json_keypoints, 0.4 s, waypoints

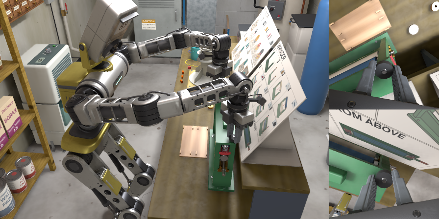R 585 -189 255, 0 0 -100, 65 -76 0, 27. L 509 126 254, 0 -1 -100, 59 81 0, 28. Base. Camera 551 -1046 949, -19 80 -57, 98 21 -3
{"right": {"points": [585.5, -188.9, 375.0, 569.8, -170.8, 255.1, 600.4, -206.7, 255.0]}, "left": {"points": [509.2, 127.0, 373.9, 523.7, 145.7, 253.8, 495.2, 106.9, 254.0]}, "base": [0.0, 0.0, 0.000]}

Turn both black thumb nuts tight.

{"right": {"points": [585.7, -189.1, 374.5, 557.7, -180.0, 254.6, 612.9, -198.1, 254.5]}, "left": {"points": [509.5, 127.2, 373.8, 511.8, 156.3, 253.8, 506.6, 98.4, 253.7]}}
